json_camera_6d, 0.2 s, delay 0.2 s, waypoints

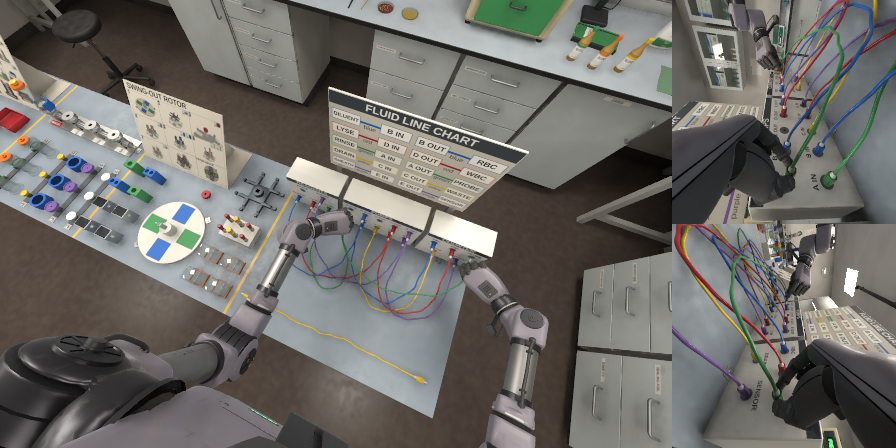R 426 137 809, 25 -41 88, -83 -56 -3, 1, tips 14 35 124, 21 59 126, 5 45 63, -12 44 56, -28 40 51. L 35 -23 870, 33 -41 85, -94 -14 30, 1, tips 13 -36 124, 21 -59 126, 5 -45 63, -12 -43 56, -28 -40 51. Base. Camera 926, 0 -36 -93
{"right": {"position": [0.426, 0.137, 0.809], "rotation": [-0.504, 0.720, 0.477, -0.827, -0.561, -0.026], "gripper": 0.001, "thumb": [0.014, 0.035, 0.124], "index": [0.021, 0.059, 0.126], "middle": [0.005, 0.045, 0.063], "ring": [-0.012, 0.044, 0.056], "little": [-0.028, 0.040, 0.051]}, "left": {"position": [0.035, -0.023, 0.870], "rotation": [0.002, 0.901, 0.433, -0.942, -0.143, 0.302], "gripper": 0.001, "thumb": [0.013, -0.036, 0.124], "index": [0.021, -0.059, 0.126], "middle": [0.005, -0.045, 0.063], "ring": [-0.012, -0.043, 0.056], "little": [-0.028, -0.040, 0.051]}, "base": [0.000, 0.000, 0.000]}

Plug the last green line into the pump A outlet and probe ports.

{"right": {"position": [0.426, 0.138, 0.808], "rotation": [-0.504, 0.720, 0.477, -0.827, -0.561, -0.026], "gripper": 0.000, "thumb": [0.017, 0.047, 0.120], "index": [0.020, 0.047, 0.120], "middle": [0.005, 0.045, 0.063], "ring": [-0.012, 0.043, 0.056], "little": [-0.027, 0.039, 0.052]}, "left": {"position": [0.035, -0.023, 0.870], "rotation": [0.002, 0.901, 0.434, -0.943, -0.142, 0.300], "gripper": 0.000, "thumb": [0.017, -0.049, 0.120], "index": [0.020, -0.045, 0.120], "middle": [0.005, -0.044, 0.063], "ring": [-0.012, -0.043, 0.056], "little": [-0.027, -0.039, 0.052]}, "base": [-0.001, 0.000, 0.000]}
